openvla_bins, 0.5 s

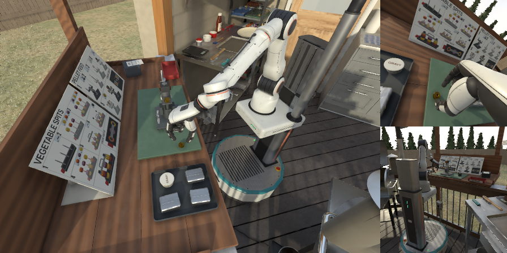R -42 55 836, -1 74 67, -98 -14 13, 26, tips 21 33 176, 22 99 178, 9 61 105, -14 58 92, -31 56 83. Base. Camera 1649, 0 -70 -71

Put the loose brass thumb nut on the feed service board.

128 130 127 199 137 119 48 128 128 128 128 128 128 128 128 128 128 128 129 128 127 129 128 128 128
